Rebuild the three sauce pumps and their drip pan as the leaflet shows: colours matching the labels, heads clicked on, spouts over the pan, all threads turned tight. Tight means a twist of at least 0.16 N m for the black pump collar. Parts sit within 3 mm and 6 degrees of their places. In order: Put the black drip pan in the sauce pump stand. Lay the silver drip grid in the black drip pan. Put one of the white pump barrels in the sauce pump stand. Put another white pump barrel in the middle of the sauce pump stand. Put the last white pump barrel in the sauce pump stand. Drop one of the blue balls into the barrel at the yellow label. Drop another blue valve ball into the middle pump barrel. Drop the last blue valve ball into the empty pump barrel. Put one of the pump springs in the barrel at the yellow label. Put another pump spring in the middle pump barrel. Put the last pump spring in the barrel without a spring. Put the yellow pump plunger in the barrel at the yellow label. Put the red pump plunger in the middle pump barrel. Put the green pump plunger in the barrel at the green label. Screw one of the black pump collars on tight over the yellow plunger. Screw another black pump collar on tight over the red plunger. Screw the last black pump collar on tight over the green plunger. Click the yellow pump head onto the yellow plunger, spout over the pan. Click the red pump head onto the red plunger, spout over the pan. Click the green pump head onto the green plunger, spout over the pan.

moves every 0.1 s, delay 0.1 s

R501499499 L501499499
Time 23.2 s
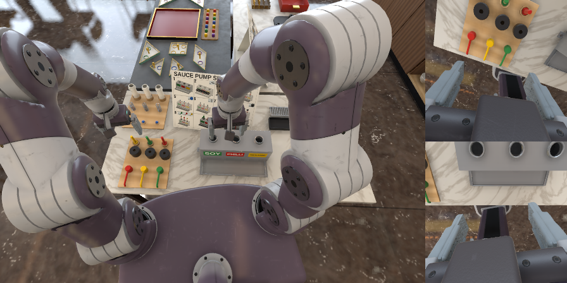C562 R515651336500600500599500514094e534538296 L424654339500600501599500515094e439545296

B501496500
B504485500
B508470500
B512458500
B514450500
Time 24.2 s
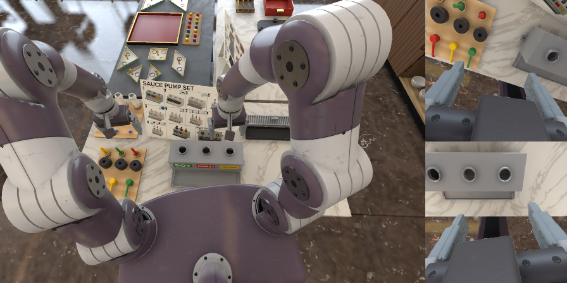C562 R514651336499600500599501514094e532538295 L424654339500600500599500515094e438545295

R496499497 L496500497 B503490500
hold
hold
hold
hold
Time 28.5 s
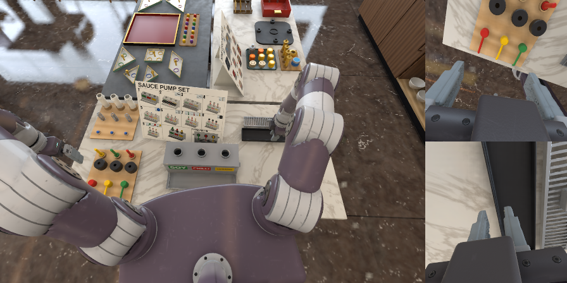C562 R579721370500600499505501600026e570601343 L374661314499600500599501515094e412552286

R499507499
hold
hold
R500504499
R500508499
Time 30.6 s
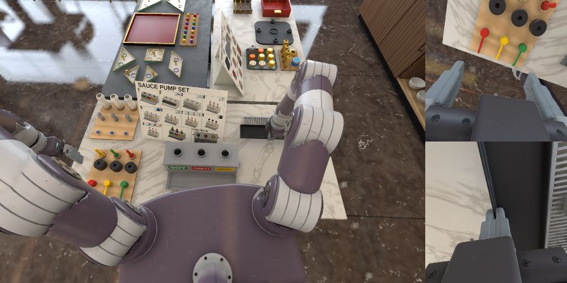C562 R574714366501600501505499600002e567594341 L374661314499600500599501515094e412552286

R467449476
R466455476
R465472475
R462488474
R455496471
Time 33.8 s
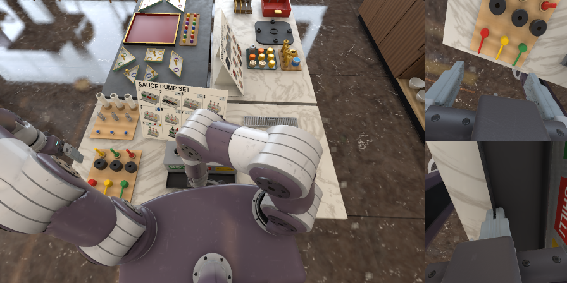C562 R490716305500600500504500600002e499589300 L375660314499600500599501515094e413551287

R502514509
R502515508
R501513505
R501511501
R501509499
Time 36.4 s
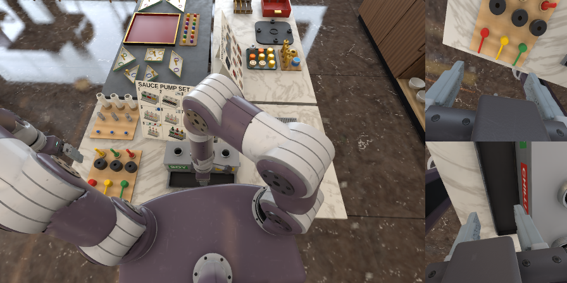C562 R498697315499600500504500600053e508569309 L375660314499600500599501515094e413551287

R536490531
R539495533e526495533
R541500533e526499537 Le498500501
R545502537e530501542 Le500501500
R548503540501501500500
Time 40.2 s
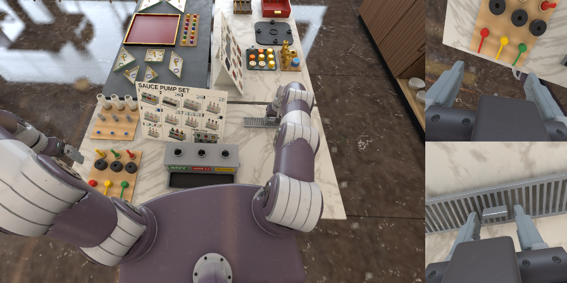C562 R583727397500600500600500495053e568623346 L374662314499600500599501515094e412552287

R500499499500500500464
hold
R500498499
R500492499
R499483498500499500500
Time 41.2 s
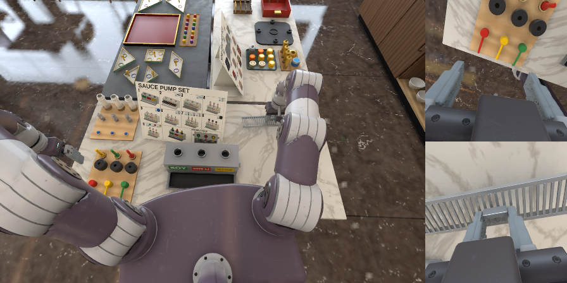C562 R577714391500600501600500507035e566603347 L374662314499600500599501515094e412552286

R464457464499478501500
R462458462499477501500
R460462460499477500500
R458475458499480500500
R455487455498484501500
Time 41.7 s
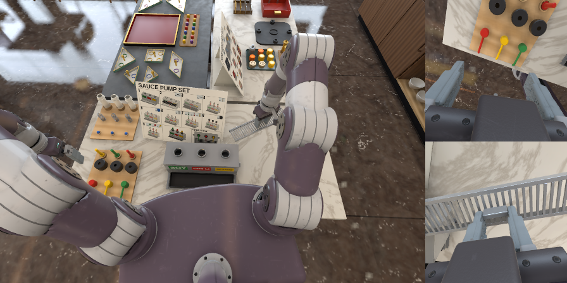C562 R557692372501600502588498547035e553572339 L375662314499600500599501515094e412552287

R453494454498491501500
R453497454
R457499456
R462499461
R473499473
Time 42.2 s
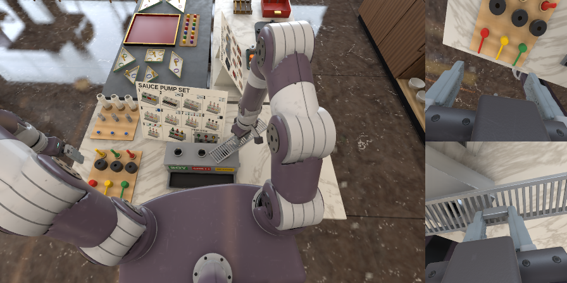C562 R530689346501600501580499560035e532562329 L375662314499600500599501515094e412552287

R484499484
R493499492
hold
hold
hold
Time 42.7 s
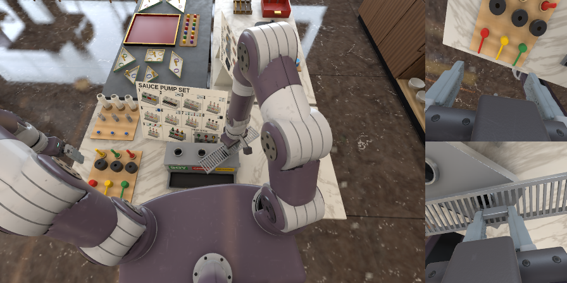C562 R523688340500600500580500560035e528562327 L375662314499600500599501515094e412552287

hold
hold
B500502497
B499510489
B498520478
B497530467
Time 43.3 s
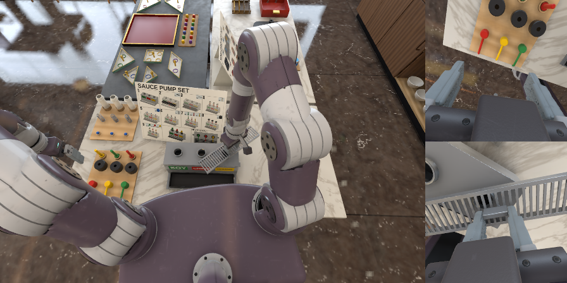C562 R523689340500600500580500560035e526562327 L374661314499600500599501515094e411552287

B497539457
B497547447
B497553440
B497558434
B497562430
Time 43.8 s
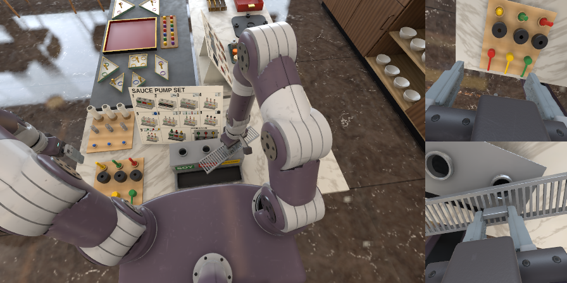C562 R523688341500600500580500560035e526562326 L374662314499600500599501515094e409552289

B497564428
B497564428
B497562430
B497558434
B497553440
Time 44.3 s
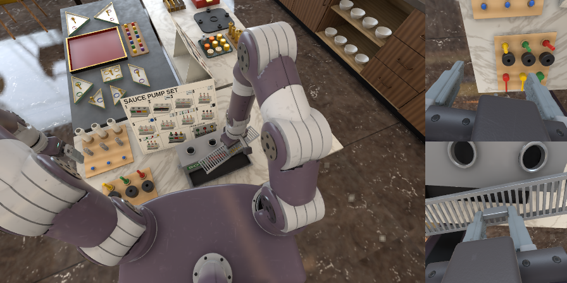C562 R523688341500600500580500560035e527562326 L375662314500600500599500515094e411552289

B497547448
B497539456
B498529466
B498519478
B499509490
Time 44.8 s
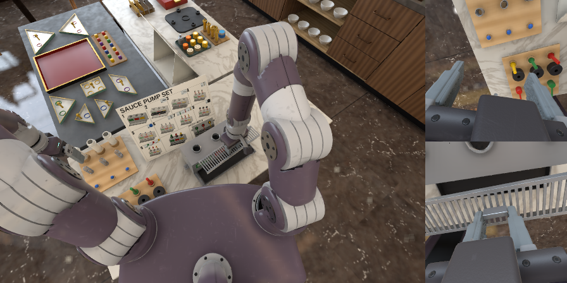C562 R524688341500600500580500560035e529562327 L376662314500600500599500515094e414552288

hold
hold
hold
hold
R499504498
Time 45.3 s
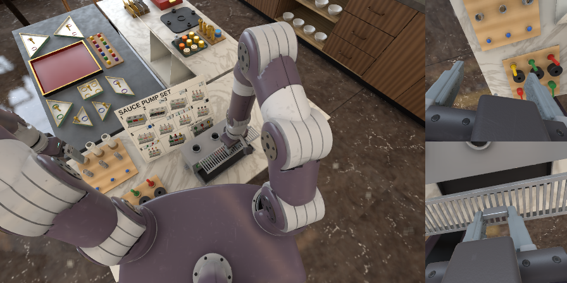C562 R523689340500600500580500560035e527562327 L374662314499600500599501515094e412552287

R500512498
R500523498500501500500
R500532499
R500536498
R499534498501501500500e492534518 Le500501500
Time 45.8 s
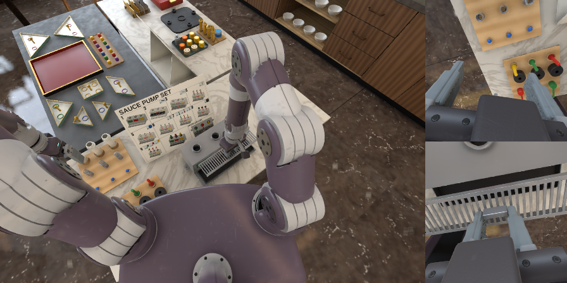C562 R523699340500600499581500559035e525571333 L375662314499600500599501515094e412552287

R499525498
R500515498
R501506498
hold
R501499499
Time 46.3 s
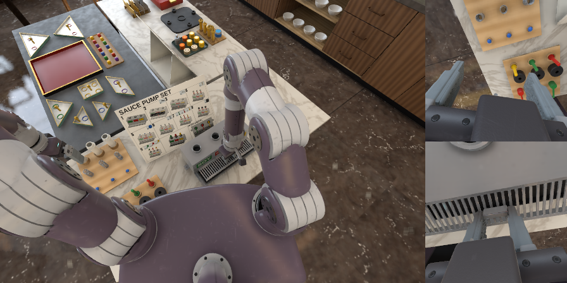C562 R522711339500600500581499558035e523584338 L375662314499600500599501515094e412552287

hold
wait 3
R502499499
hold
hold
hold
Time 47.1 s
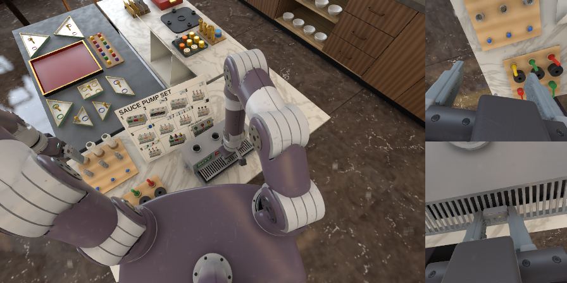C562 R523712339500600500581500558035e523584338 L375662314499600500599501515094e412552287

R500504501
R499510503
R499513504500500501500
R500513503
R500512501
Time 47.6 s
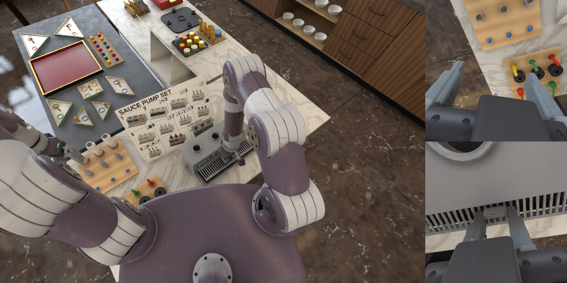C562 R522717341500600500581500558035e522588340 L375662314499600500599501515094e412552287

R501510500
R501508499
R501508499
R501508499
R501506499
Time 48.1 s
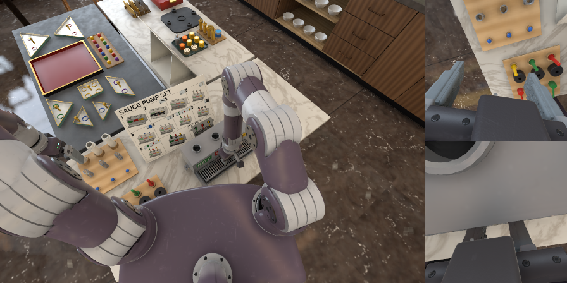C562 R522723341500600500581500558035e522595341 L375662314499600500599501515094e412552287

R501503500
hold
hold
hold
R501499499500500500513 L501499499500500500460
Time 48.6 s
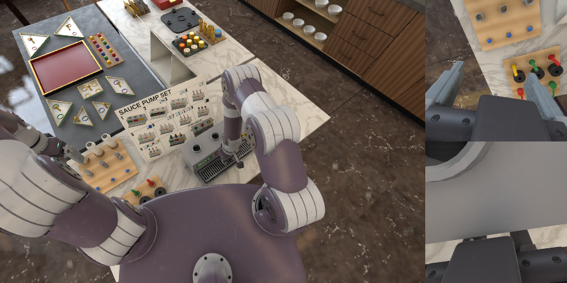C562 R522724341500600500581500558035e522597342 L375662314499600500599501515094e412552287

L501499499500500500460
L502499499500500500476
hold
R501496499 L501501503500499500500
R501488499 L501506509500497500500
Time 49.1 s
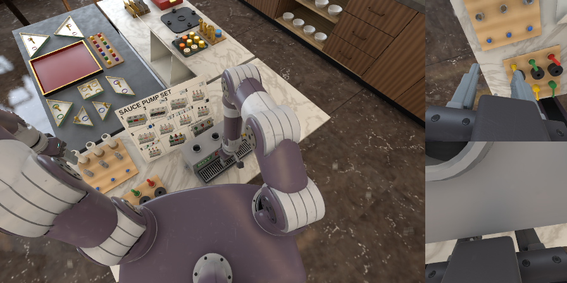C562 R522724341500600500581500558048e522597342 L375662314500600500599500515050e412552287

R507480500500501500500 L501515519500495500500
R518473501500503500500 L501525532501491500500
R533468502500505500500 L501532544501488500500
R546465503500508500500 L501537550501486500500
R554464504499509500500 L502541553501485501500
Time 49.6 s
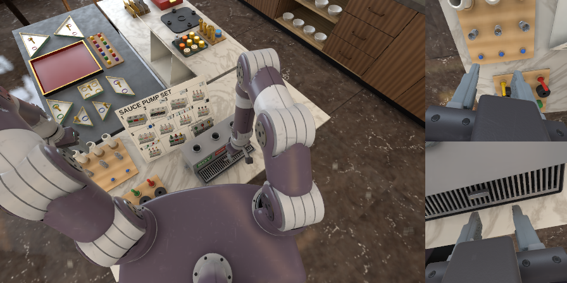C562 R535708342499600501586500552048e536581340 L375677334501600499594499534050e407568302

R556463504499509499500 L501542554501485501500
R556462504500510499500 L501539551501486501500
R555461504500510500500 L500536547502487501500
R556461504499510500500 L500529538502490501500
R557461505499510500500 L501519525502493501500
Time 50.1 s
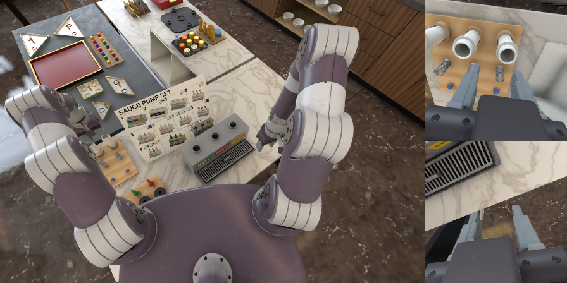C562 R565687345499600501593500536048e562562328 L374698360501600499583500556050e406596318

R558462504499509499500 L500509513502496501500
R557462504500509499500 L500502505
R554463503500509499500
R550466503499509499500
R539474503499507499500
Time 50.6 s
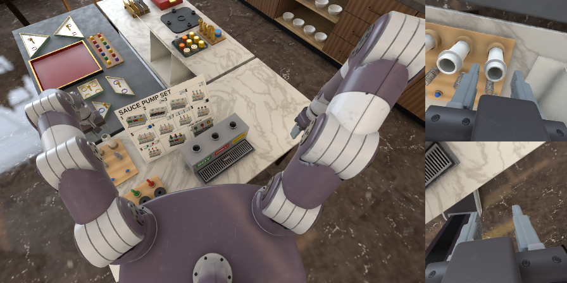C562 R595667347499600501598501519048e574551314 L374700364500600500581500559050e406601320

R526483502499505499500
R514490501
R506495499
hold
hold
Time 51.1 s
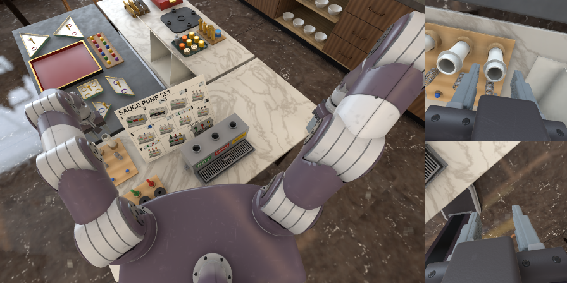C562 R602662348500600500599500515048e576551312 L374701364500600500581500559050e407601320

hold
hold
hold
R500500499
L500499500
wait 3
L501503496
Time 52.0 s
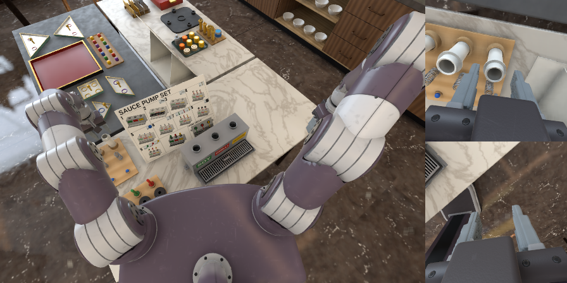C562 R602663348500600500599500515048e576551312 L374701364500600500581500559050e407601320

L502506494
R499499499 L501508496
L500508498
L500505499
hold
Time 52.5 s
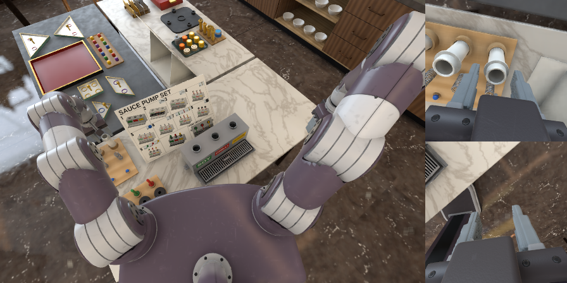C562 R602663348500600500599500515048e576551312 L374705363500600500581500559050e406603320

L501499499
hold
L500499499500500500474
hold
hold
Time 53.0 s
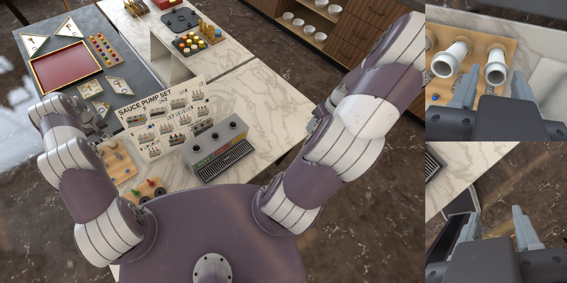C562 R602663348500600500599500515048e576551312 L374705363500600500581500559033e406603320

hold
L500498499
L500492499
L501485499500500501500
L503476497
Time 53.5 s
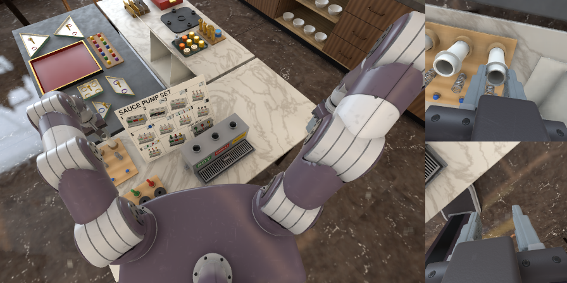C562 R602663348500600500599500515048e576551312 L375702363499600500581500559030e407600320

L507469494
L517467489
L527468483
L535468478499500499500
L540467477
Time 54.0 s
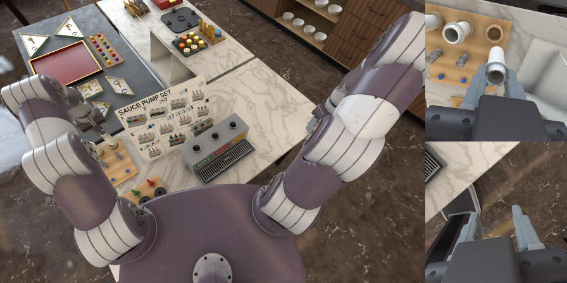C562 R602663348500600500599500515048e576551312 L386685356499600501581501559030e414578316

L545467476
L550469475
L554475476
L556481478
L558489480
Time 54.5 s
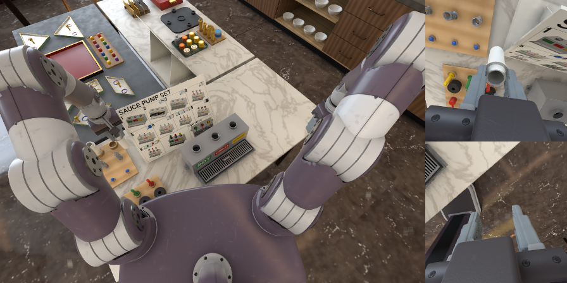C562 R602663348500600500599500515048e576551312 L410671346498600500581501559030e427560308

R500499499 L560496482
L562499486
L563499490
L563499495
L562500499
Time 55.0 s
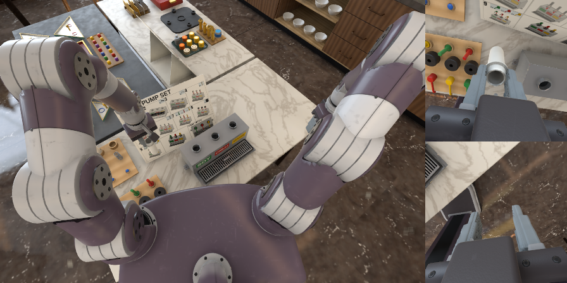C562 R602663348500600500599500515048e575551312 L448669339498600500581501559030e450552304

L562500504
L561499508
L555499511
L547500512
L533500509501500499500
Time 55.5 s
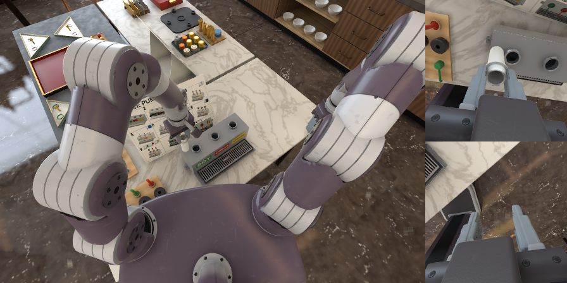C562 R601663348500600500599500515048e575551312 L479669344499600499581501559030e467556306

L519499505
L508499502
hold
hold
hold
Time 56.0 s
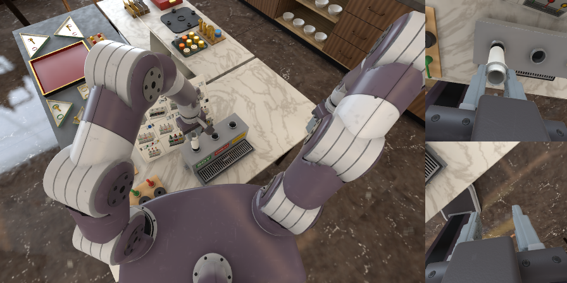C562 R602663348500600500599500515048e575551312 L484669346500600500581500559030e470557306

hold
L500499499
L500502499
L500507499
L500511499
L500513499
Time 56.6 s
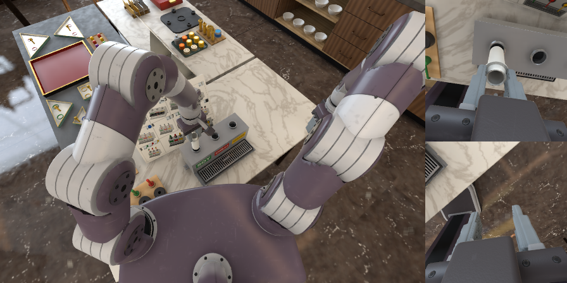C562 R601663348500600500599500515048e575551312 L484673346499600500581501559030e471559308

L500513499
L500513499
L499517498
L499524498
L499529499
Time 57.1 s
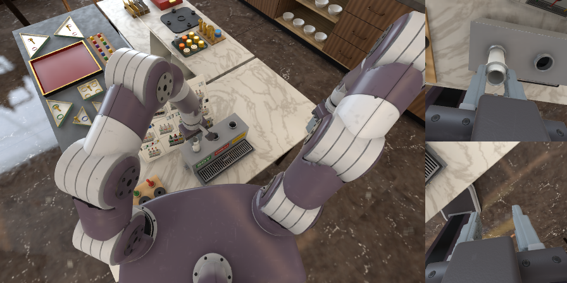C562 R601663348500600500599500515048e575551312 L485683346499600500581501559030e473566313

L500530499
L500526499
L500518498
L500509498500500499500
hold
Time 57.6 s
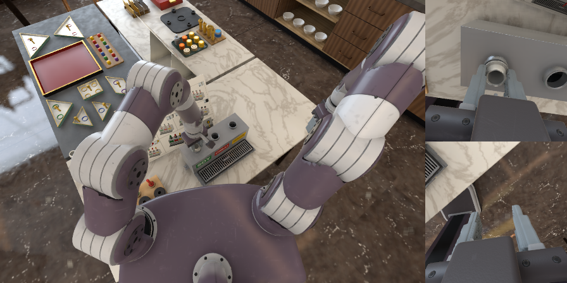C562 R602663348500600500599500515048e575551312 L485695346499600500581501559030e475575318

L500500498
hold
hold
L499499499500500500500
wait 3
L500499499500500500520
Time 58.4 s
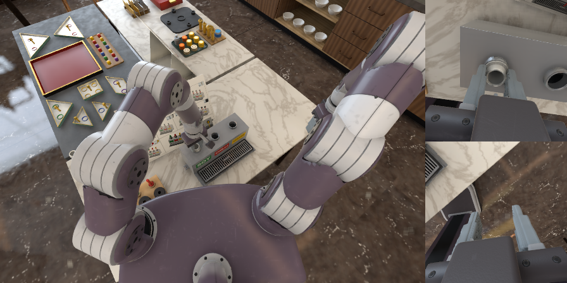C562 R601663348500600500599500515048e575551312 L484695346499600500581501559030e475575318

hold
hold
hold
L499497499
L499490498
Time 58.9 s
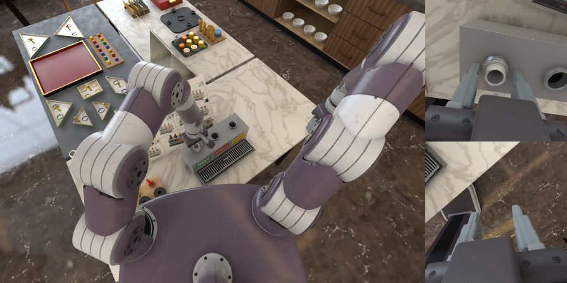C562 R601663348500600500599500515048e575551312 L485695346499600500581501559050e475575318

L495484498
L484481499
L471479501
L456479502
L445478502
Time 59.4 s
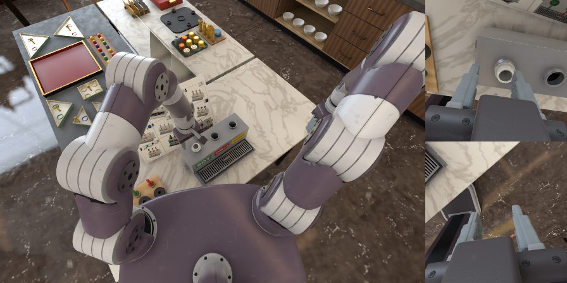C562 R601663348500600500599500515048e575551312 L472685347500600500581500559050e465566315

L440477502
L438476503
L438476503
L438477502499500501500
L438477502
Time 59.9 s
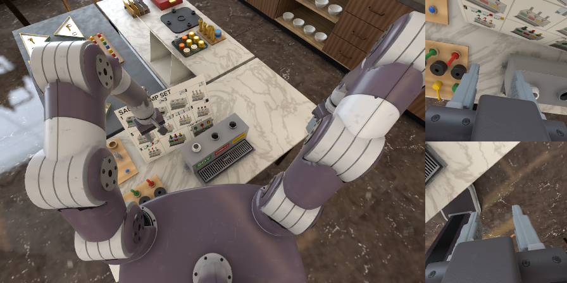C562 R602663348500600500599500515048e575551312 L443673348500600500581500559050e449558311

L438477503
L441478503
L448482502
L460488501
L468493501
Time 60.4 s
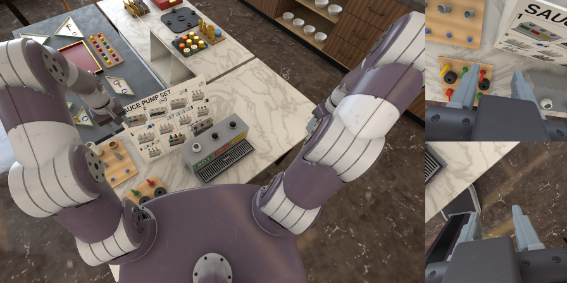C562 R602663348500600500599500515048e576551312 L412662350500600500581500559050e432555306

L472499500
L470506501
L465518501
L459530502500500500500
L454539502
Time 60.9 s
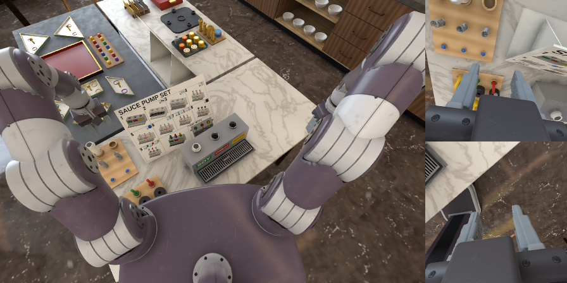C562 R602663348500600500599500515048e575551312 L392669351500600499581500559050e419564309

L452544502
L452545502
L454543501
L458539501
L466532501
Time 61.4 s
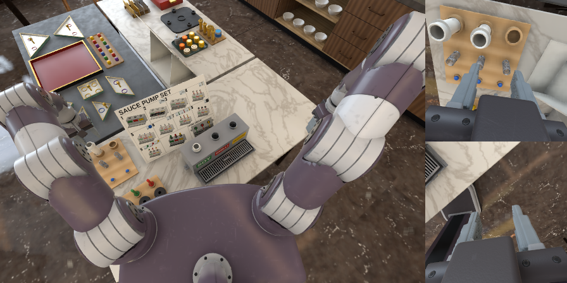C562 R602662348500600500599500515048e576551312 L367692352501600499581500559050e402591313

L477522501
L487512500
L495504500
L499500499
hold
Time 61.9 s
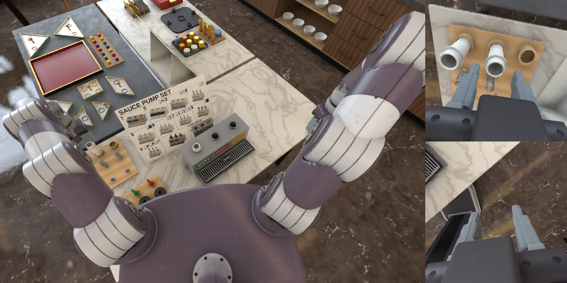C562 R602662348500600500599500515048e576551312 L359699352500600500581500559050e398600313

hold
L500505499
L500511499
L500513499
L500511499
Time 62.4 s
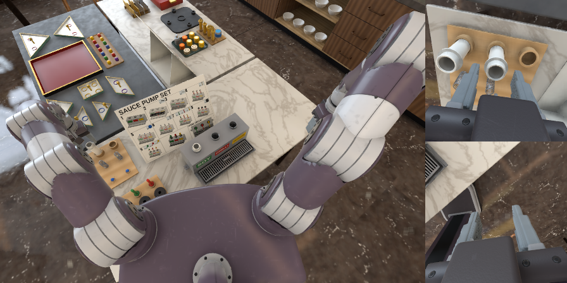C562 R602662348500600500599500515048e576551312 L359703352500600499581500559050e398603313

L500506499
hold
hold
L501499499500500500474
hold
hold
